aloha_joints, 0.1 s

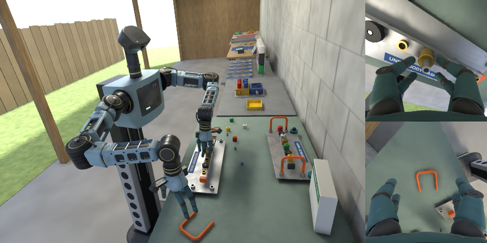R joints 53 73 -51 97 -99 93 44, 459 -417 1019, 0 1 -100, -91 42 0, 112, tips 18 -65 131, 19 65 131, -19 65 131, -19 -65 131. L joints 80 25 -100 104 -98 75 29, 382 18 934, -8 -7 -99, 62 -78 0, 39, tips 18 27 131, 19 -28 131, -19 -27 131, -19 27 131. Torso joints 783. Base. Camera 797 -918 1607, -44 79 -43, 89 43 -12
[1.392, 0.429, -1.744, 1.817, -1.704, 1.316, 0.507, 0.35, 0.018, 0.027, 0.131, 0.019, -0.028, 0.131, -0.019, -0.027, 0.131, -0.019, 0.027, 0.131, 0.920, 1.282, -0.891, 1.691, -1.734, 1.631, 0.776, 1.00, 0.018, -0.065, 0.131, 0.019, 0.065, 0.131, -0.019, 0.065, 0.131, -0.019, -0.065, 0.131, 0.783, 0.000, 0.000, 0.000]

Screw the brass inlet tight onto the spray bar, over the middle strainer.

[1.363, 0.442, -1.714, 1.832, -1.773, 1.301, 1.111, 0.35, 0.018, 0.027, 0.131, 0.019, -0.028, 0.131, -0.019, -0.027, 0.131, -0.019, 0.027, 0.131, 0.920, 1.283, -0.891, 1.691, -1.734, 1.631, 0.776, 1.00, 0.019, -0.064, 0.131, 0.019, 0.064, 0.131, -0.019, 0.065, 0.131, -0.019, -0.065, 0.131, 0.783, 0.000, 0.000, 0.000]
